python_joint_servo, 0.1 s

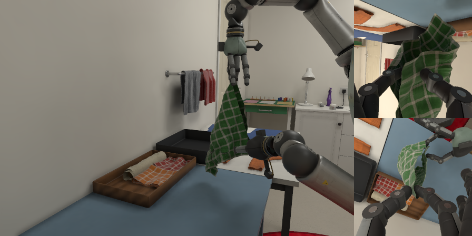R joints 145 6 -119 89 -71 54 48, 497 -21 413, 1 0 -100, -51 86 -1, 0, tips 0 -10 146, 23 78 145, 0 7 148, -23 78 145. L joints -13 1 4 139 -70 -38 -53, 441 18 174, 63 -70 -35, 74 67 0, 20, tips 0 20 145, 23 -100 131, 0 -17 147, -23 -98 133. Torso joints 706. Camera 283 869 448, 43 -88 -19, -90 -44 0
right.servo_j([2.526, 0.110, -2.078, 1.560, -1.234, 0.942, 0.831])
right.gripper.move(0.000)
right.move_thumb(0.000, -0.010, 0.146)
right.move_index(0.023, 0.078, 0.145)
right.move_middle(0.000, 0.007, 0.148)
right.move_ring(-0.023, 0.078, 0.145)
left.servo_j([-0.227, 0.012, 0.062, 2.434, -1.214, -0.661, -0.925])
left.gripper.move(0.020)
left.move_thumb(0.000, 0.020, 0.145)
left.move_index(0.023, -0.100, 0.131)
left.move_middle(0.000, -0.017, 0.147)
left.move_ring(-0.023, -0.098, 0.133)
torso.move(0.706)

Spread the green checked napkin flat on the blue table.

right.move_thumb(0.000, 0.004, 0.139)
right.move_middle(0.000, -0.015, 0.137)
left.servo_j([-0.234, 0.012, 0.063, 2.436, -1.212, -0.659, -0.929])
left.gripper.move(0.011)
left.move_thumb(0.000, 0.015, 0.145)
left.move_index(0.023, -0.103, 0.129)
left.move_middle(0.000, -0.012, 0.147)
left.move_ring(-0.023, -0.102, 0.129)
